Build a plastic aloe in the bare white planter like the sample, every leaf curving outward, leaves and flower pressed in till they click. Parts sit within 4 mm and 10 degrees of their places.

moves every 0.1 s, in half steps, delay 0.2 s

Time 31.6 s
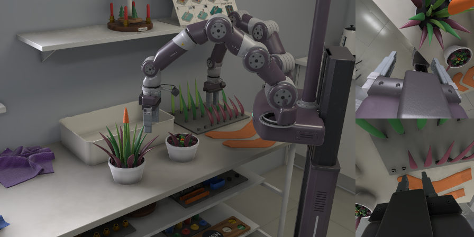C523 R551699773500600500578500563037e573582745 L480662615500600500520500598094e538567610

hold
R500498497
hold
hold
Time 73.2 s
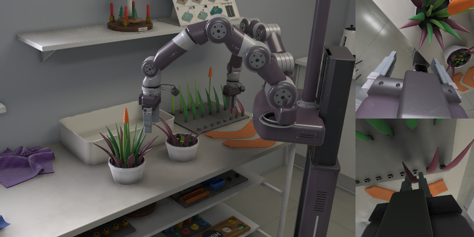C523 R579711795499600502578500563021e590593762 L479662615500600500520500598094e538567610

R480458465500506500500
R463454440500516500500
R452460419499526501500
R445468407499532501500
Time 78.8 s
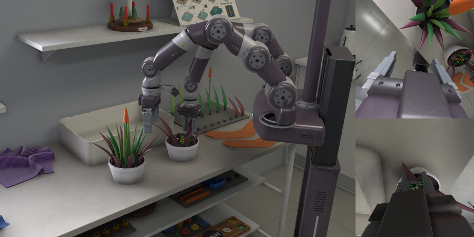C523 R519704701501600501587500451037e550585698 L479662614500600500520500598094e538567610

R504494501
R501482501
R501464501
R507438510500496500500
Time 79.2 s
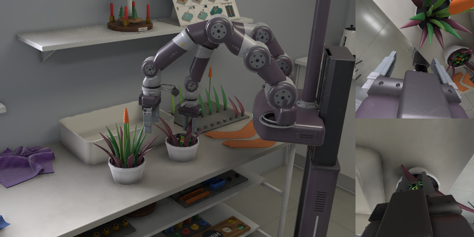C523 R520702701501600501587500451037e551583698 L479662614500600500520500598094e538567610

R518420525500490500500
R536420553500482500500
R552432576500474500500
R561452593500470500500
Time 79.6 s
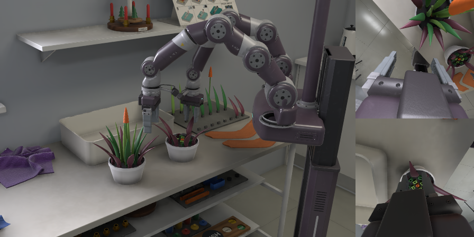C523 R524687706500600501591501458037e560571702 L479662614500600500520500598094e538567610

R567470601500468497500
R570484604500466497500
R571490605501466499500
R570492604501466499500
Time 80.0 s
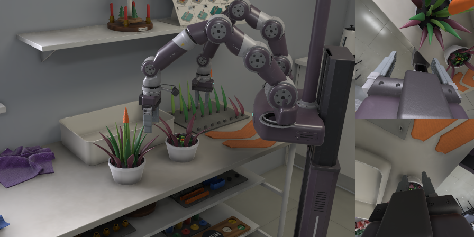C523 R537680727500600500598500481037e571563714 L479662614500600500520500598094e538567610

R571494605501466499500
R571494605503466500500
R571494605503466500500
R571494605503468497500
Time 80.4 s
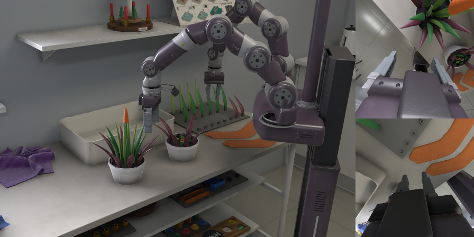C523 R552679750499600499600501506037e580562726 L479662615500600500520500598094e538567610

R571494605503468497500
R571494605501466499500
R573494604501466499500
R573502604503466497500
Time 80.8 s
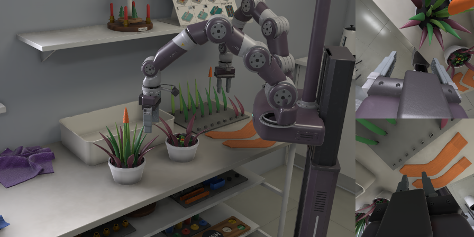C523 R567678772499600499595501531037e589564738 L479662615500600500520500598094e538567610

R570512601503468497500
R565530591501468499500
R556548580503472500500
R542570558503478500500
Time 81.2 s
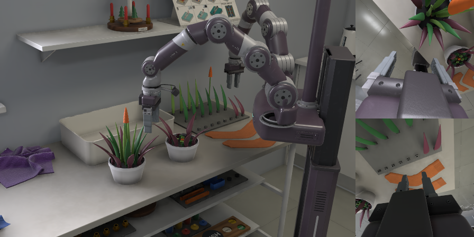C523 R582680794499600499585501553037e596571751 L480662615500600500520500598094e538567610

R527582536503486497500
R513566515503492497500
R506542503
R503520497
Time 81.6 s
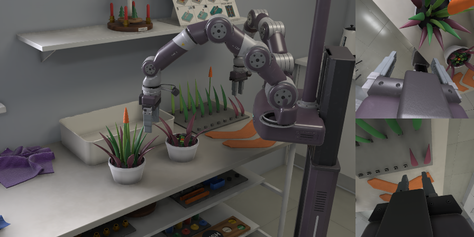C523 R588696803500600499578501563037e598585761 L480662615500600500520500598094e538567610

R503506497
R501500499501500501500
hold
hold
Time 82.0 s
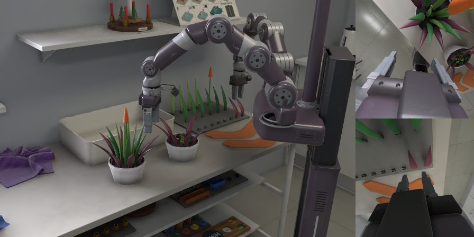C523 R588699803500600500578500563037e598587762 L480662615500600500520500598094e538567610

hold
hold
hold
R501496496
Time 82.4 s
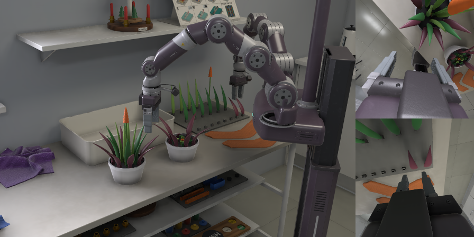C523 R588699803500600500578500563037e598587762 L479662615500600500520500598094e538567610

hold
hold
hold
R503510497
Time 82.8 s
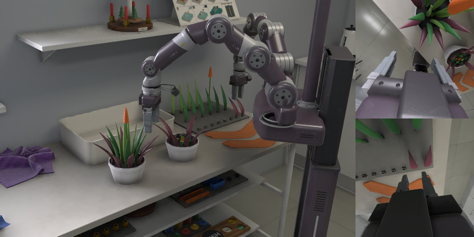C523 R588699803500600500578500563037e598587762 L480662615500600500520500598094e538567610

R501524496
R500546497
R501566499
R501572499
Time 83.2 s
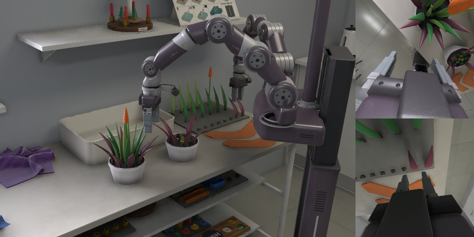C523 R588705802500600499578500563037e597591764 L480662615500600500520500598094e538567610

R503564497
R501544496
R501524496
R501508499
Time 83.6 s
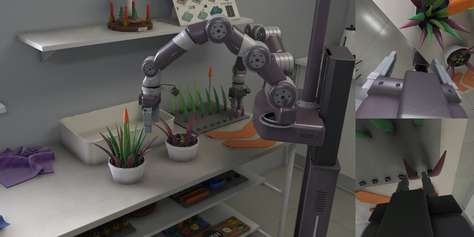C523 R588719802500600499578500563037e596602767 L479662615500600500520500598094e538567610

hold
hold
R501498499500500500463
hold
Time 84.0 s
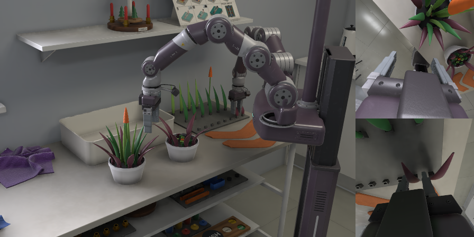C523 R588720803500600500578500563037e596604767 L480662615500600500520500598094e538567610

hold
hold
R501496496
R501490496501502501500
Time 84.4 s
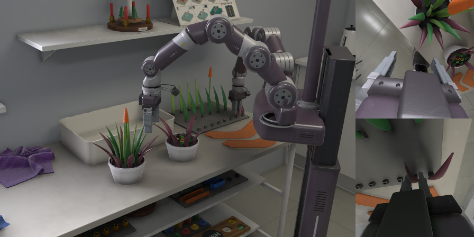C523 R588720803500600500578500563021e596604768 L480662615500600500520500598094e538567610

R501480496503502503500
R501464499503500503500
R501452499
R501460499
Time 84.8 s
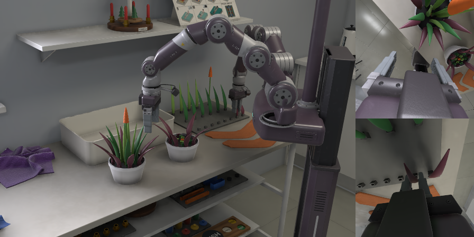C523 R588716802499600501578500562021e597600766 L479662615500600500520500598094e538567610

R501476499
hold
hold
hold
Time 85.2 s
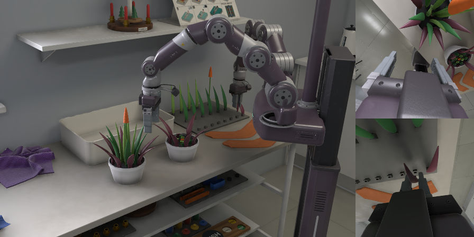C523 R588710802499600501578500563021e597595765 L479662615500600500520500598094e538567610

hold
R500482494
R495468487500502500500
R480456462500510500500
